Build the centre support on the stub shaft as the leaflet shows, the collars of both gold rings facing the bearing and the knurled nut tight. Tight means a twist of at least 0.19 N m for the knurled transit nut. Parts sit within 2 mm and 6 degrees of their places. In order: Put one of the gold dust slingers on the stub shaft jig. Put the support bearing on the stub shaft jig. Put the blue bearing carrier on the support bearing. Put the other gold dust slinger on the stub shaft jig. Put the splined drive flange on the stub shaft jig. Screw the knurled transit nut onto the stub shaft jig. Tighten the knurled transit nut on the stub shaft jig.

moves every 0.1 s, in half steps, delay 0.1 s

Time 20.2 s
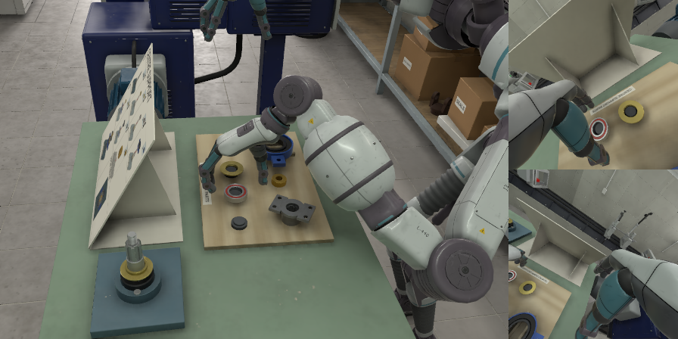C538 R496616532501600500401501486119t521486652i530630654m506630655e541598644 L500675462500600500599500517095t522502653i530387654m505387654e603673400

L500526500t500489500i500506500m500505500
L500518500500500500500t500495500i500501500m501500500
Lt500496500i500506500m500504500
Lt500501500i500502500m500501500
Lt500497500m500503500
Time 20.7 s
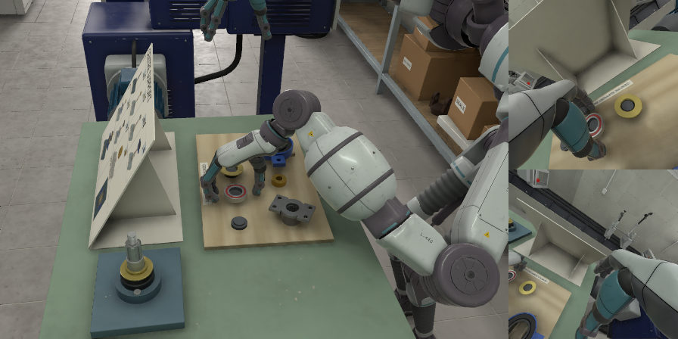C538 R496616532501600500401501486119t521486652i530630654m506630655e541598644 L500681462500600500599500517075t521490653i530396654m506393654e606675399

Lt500493500i500504500m500502500
Lt500500499i500502500m500501500
L500502500t500499500i500504500m500504500
Lt500497500i500506500m500507500
Lt500492500i500509500m500510500
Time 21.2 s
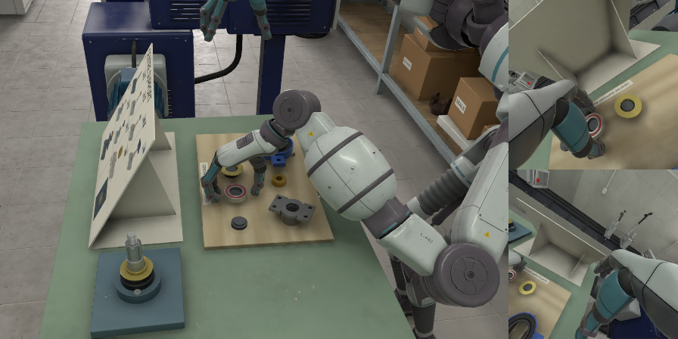C538 R496616532501600500401501486119t521486652i530630654m506630655e541598644 L500681462500600500599500517069t521487653i530400654m506397654e606675399

Lt500490500i500511500m500510500
Lt500489500i500505500m500510500
Lt500490500i500499500m500505500
Lt500500499i500502500m500500499
Lt500495499i500507499m500502499
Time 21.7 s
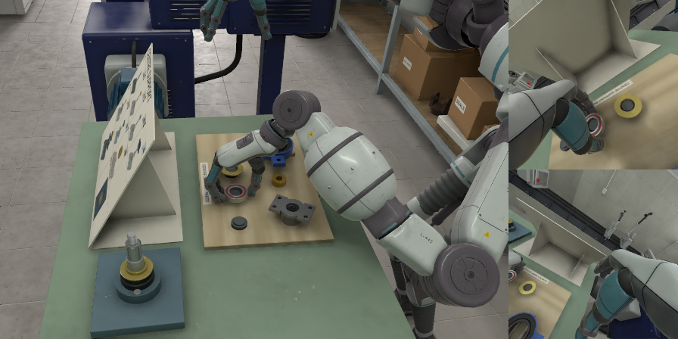C538 R496616532501600500401501486119t521486652i530630654m506630655e541598644 L500681462500600500599500517049t521478654i530408655m506409655e606675399

L500500500t501490498i500511498m500505498
Lt501486498i500511498m500505499
Lt501486498m500505499
Lt501486498i499511498
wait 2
L500488500
L500474500
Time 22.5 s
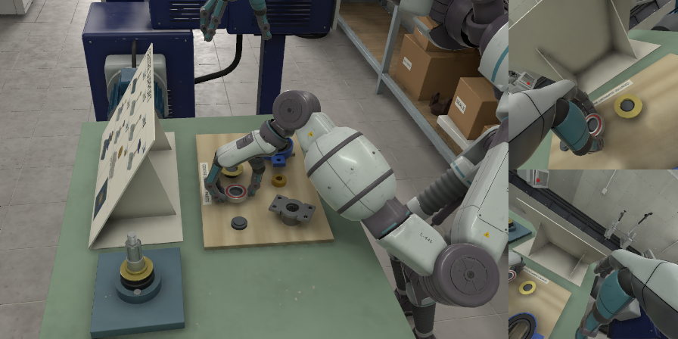C538 R496616532501600500401501486119t521486652i530630654m506630655e541598644 L500681462500600500599500517047t521478653i530410655m505410654e606675399

L501456498
L500444494
L496432469
L494428440
L492430416
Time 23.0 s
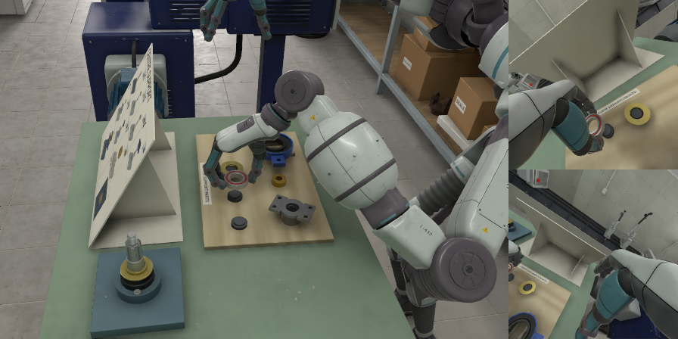C538 R496616532501600500401501486119t521486652i530630654m506630655e541598644 L499667457500600500599500516047t521478653i530410655m505411654e603670398

L491438407
L490440405e516454461
L488440404e515454463
L483442405e509456469
L476448406
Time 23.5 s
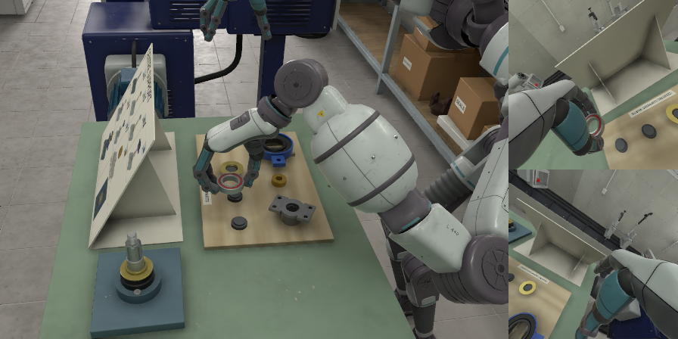C538 R496616532501600500401501486119t521486652i530630654m506630655e541598644 L497650432500600500599500516047t521478653i530410655m505411654e606658388

L463454408
L447464411
L428482423498498499500
L412496436
L405504444
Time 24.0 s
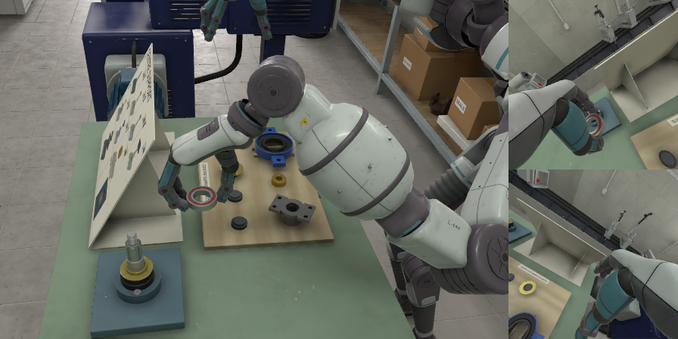C538 R497616532500600500401501486119t521486652i530630654m506630655e541598644 L483641409501600501599499517047t521478653i530411655m505411654e601649386

L405504445
L410502448
L421504454
L447510470
L473516486
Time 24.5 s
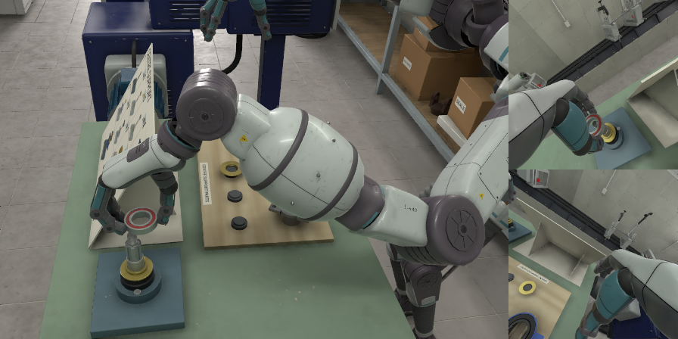C538 R496616532501600500401501486119t521486652i530630654m506630655e541598644 L460642395501600501599499517047t521478653i530410655m505411654e586642395

L491512497
L498504499
hold
hold
L499500502499500502500
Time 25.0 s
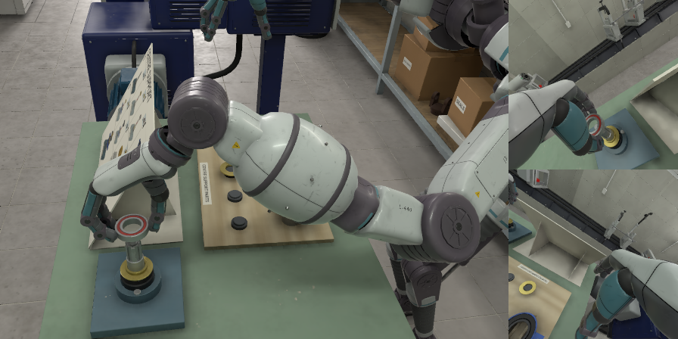C538 R496616532501600500401501486119t521486652i530630654m506630655e541598644 L458644394500600500599500517047t521478653i530411655m505411654e584642396

hold
L500500500
hold
L500502500
L497510501
L497522501
L499538502
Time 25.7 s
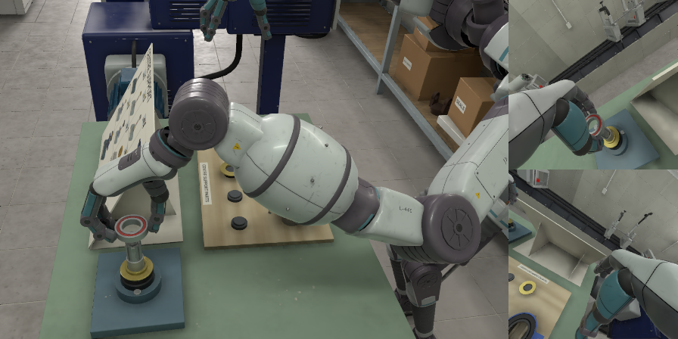C538 R496616532501600500401501486119t521486652i530630654m506630655e541598644 L457645394499600500599501517047t521478653i530411655m505411654e584642396

L500550500
L500554500e516520497
L500552500
L500538500
L502530501
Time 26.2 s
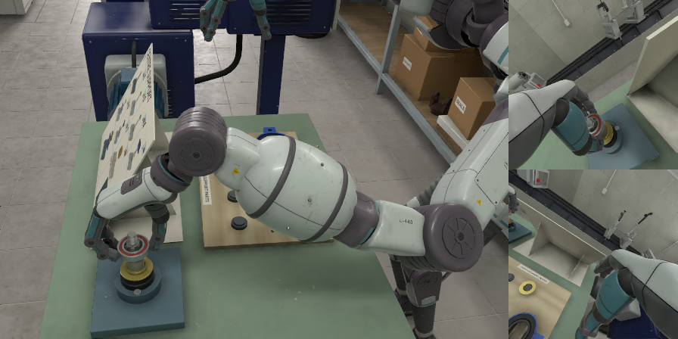C538 R496616532501600500401501486119t521486652i530630654m506630655e541598644 L457658394499600500599501517047t521478653i530411655m505411654e588648396

L500522500
L500524500
L501522503
L502518501
L500508500
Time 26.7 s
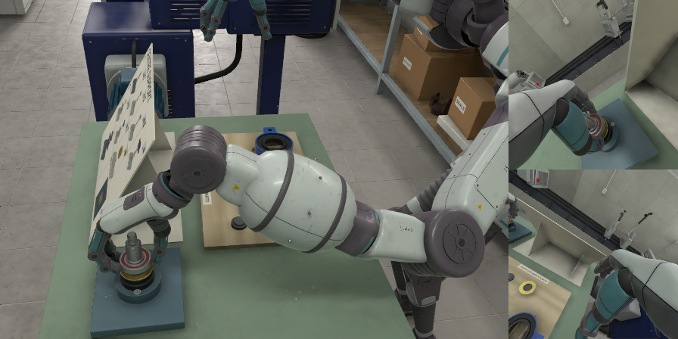C538 R496616532501600500401501486119t521486652i530630654m506630655e541598644 L457665394499600500599501517047t521478653i530410655m505410654e589651396

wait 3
L500502500t500493499i500505499m500502499
Lt500499500i500500501m500500501
Lt500501500i500499500m500499500
hold
Lt500501500i500499499m500499499
L500502500t500501500m500499500
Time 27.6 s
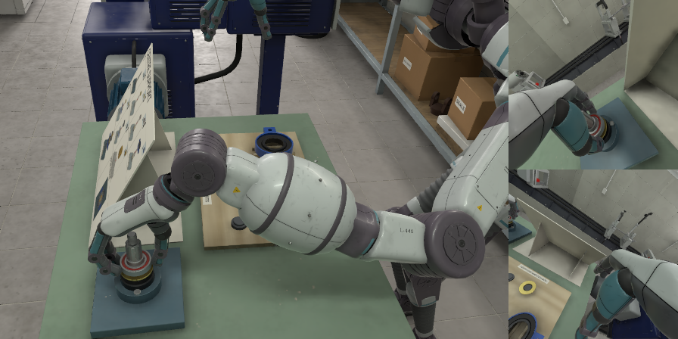C538 R496616532501600500401501486119t521486652i530630654m506630655e541598644 L457666394499600500599501517051t521480653i530409655m505409654e590652396

Lt500505500i500495500m500494500
Lt501508500i500491500m500490500
Lt501509500i500488500m500488500
Lt500510500i500488500m500489500
Lt500510500i500489500m501490500
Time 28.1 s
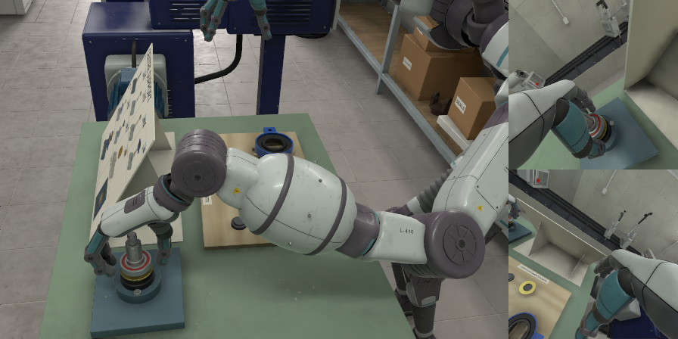C538 R496616532501600500401501486119t521486652i530630654m506630655e541598644 L457667394499600500599501517071t521489653i530397654m505397654e590652396

Lt500511500i500490500m501490500
Lt500511500i500490500m500489500
Lt500511500i500490500m500489500
Lt500508500i500492500m500491500
Lt500504500i500495500
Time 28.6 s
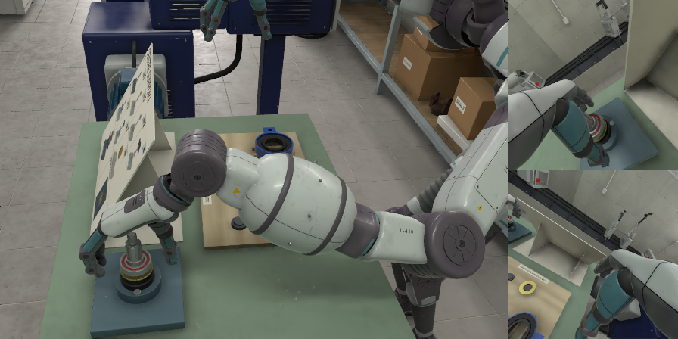C538 R496616532501600500401501486119t521486652i530630654m506630655e541598644 L457667394499600500599501517107t521507653i530379655m506380654e590652396

hold
Lt500499500m500499500
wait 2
L500494500
L500484500
L500464500
L500442500
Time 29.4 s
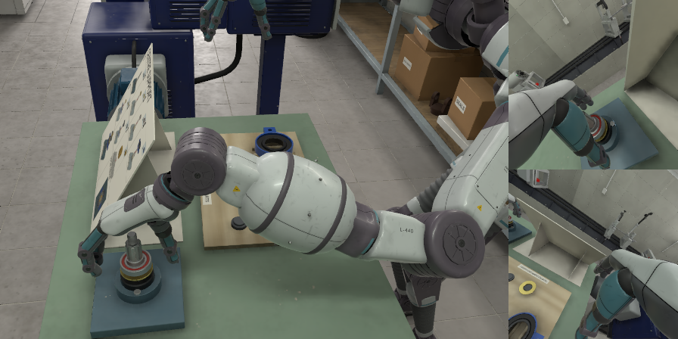C538 R496616532501600500401501486119t521486652i530630654m506630655e541598644 L457665394499600500599501517112t521508653i530376655m506376654e589651396

L500420500
L501402503
L521412514
L556448533e527494473
L583482547
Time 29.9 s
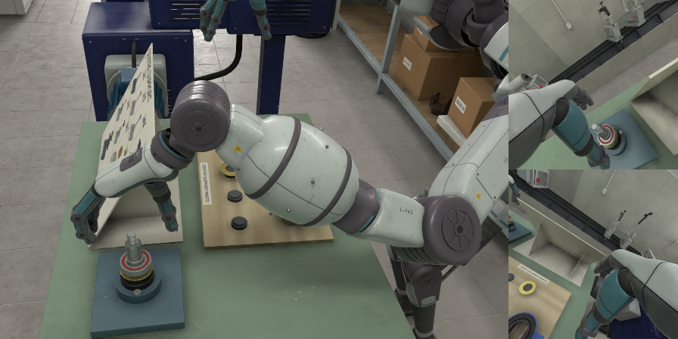C538 R496616532501600500401501486119t521486652i530630654m506630655e541598644 L459644396499600500599501517112t521508653i530376655m506376654e585643396

L596500552
L597512554
L595518556501502496500
L591522560
L589522564
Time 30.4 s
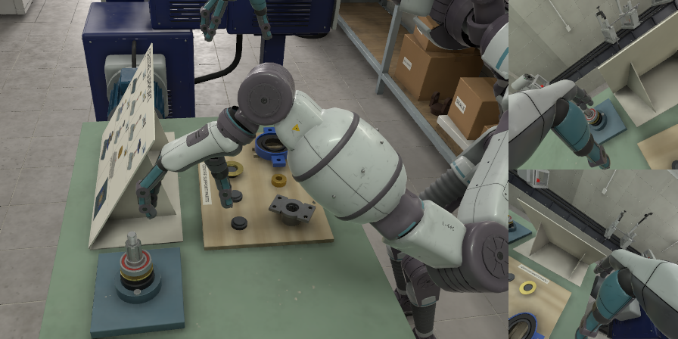C538 R496616532501600500401501486119t521486652i530630654m506630655e541598644 L483643409498600499599502517112t521508653i530376655m506376654e602650387

L580524573
L568522584503502497500
L555524594e509520505
L546524602
L538522605
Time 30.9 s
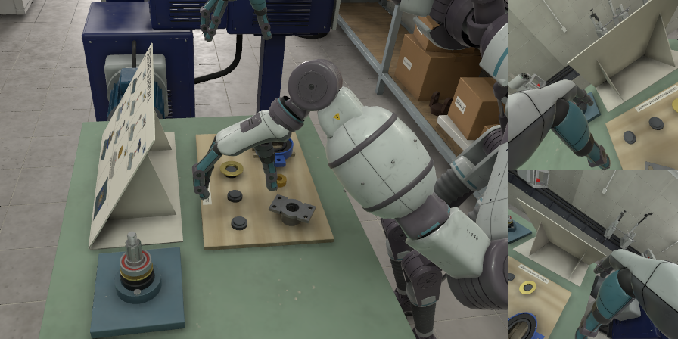C538 R497616532501600500401501486119t521486652i530630654m506630655e541598644 L503649430499600499599502516112t521508653i530376655m506376654e611657385

L532522607
L528520606
L527520608e459520538
L524520609501502498500e457496525
L525518607e456476516
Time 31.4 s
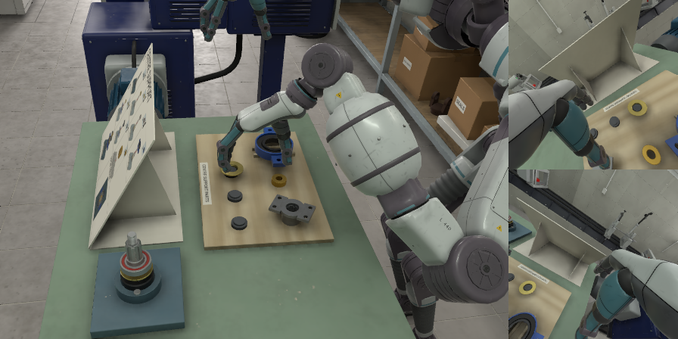C538 R496616532501600500401501486119t521486652i530630654m506630655e541598644 L511654459500600500599500516112t521508653i530376655m506376654e603663393

L526518605e453474517
L526518605e448466520
L525520607e443454518
L523518606502502501500e438442520
L522518597e440444525
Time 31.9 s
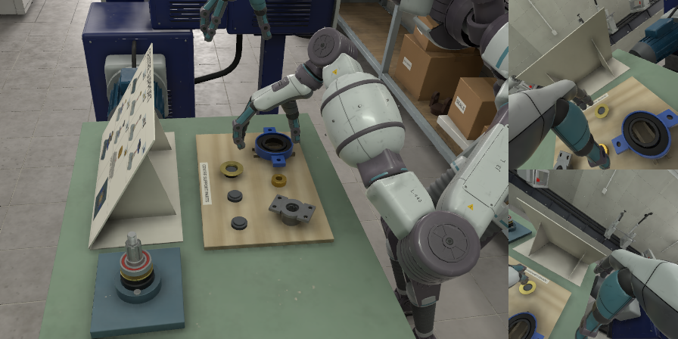C538 R496616532501600500401501486119t521486652i530630654m506630655e541598644 L518659488500600499599500516112t521508653i530376655m506376654e589654399

L521516584e446462532
L514516560e463476527
L509522533e483486511
L504518512e496490501
L501510503
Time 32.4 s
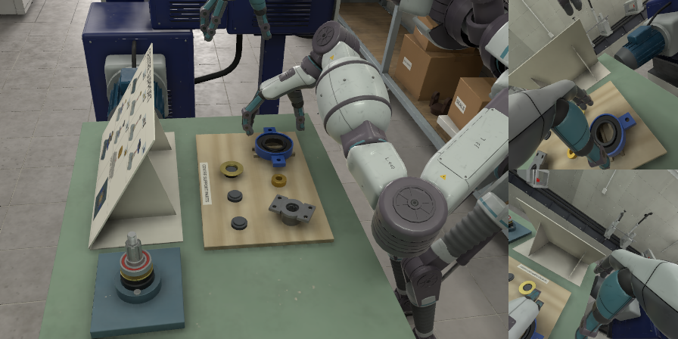C538 R496616532501600500401501486119t521486652i530630654m506630655e541598644 L523665508500600499599500515112t521508653i530376655m506376654e577645405

L498502499
hold
hold
hold
hold
L500508500
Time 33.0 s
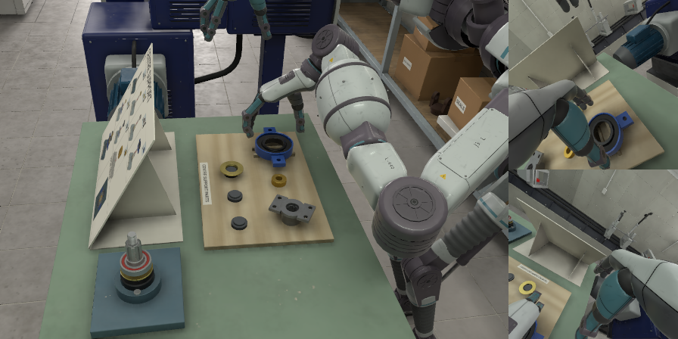C538 R496616532501600500401501486119t521486652i530630654m506630655e541598644 L523666508500600500599500515112t521508653i530376655m506376654e577645405

L502518501
L502530501
L501540503
L501542503
L502534501
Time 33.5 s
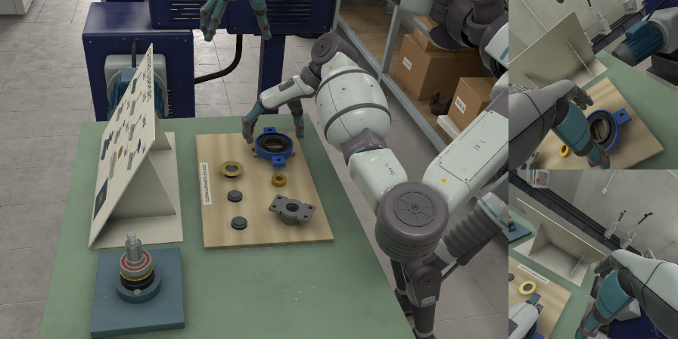C538 R496616532501600500401501486119t521486652i530630654m506630655e541598644 L523672508500600500599500515112t521508653i530376655m506376654e578648405

L500524500
L502518501
L502510501e503498497
hold
hold
